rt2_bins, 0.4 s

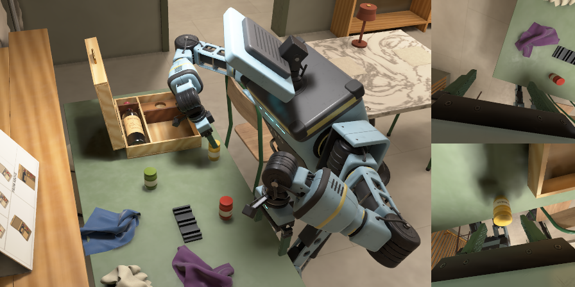R 267 -239 98, -42 7 -90, -15 -99 -1, 72. L 400 381 284, 0 0 -100, 0 -100 0, 110. Base. Camera 888 1020 1192, -35 -70 -62, -90 43 3

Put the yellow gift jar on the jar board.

0 126 129 120 128 128 129 101 128 128 128 128 128 128 0 128 128 128
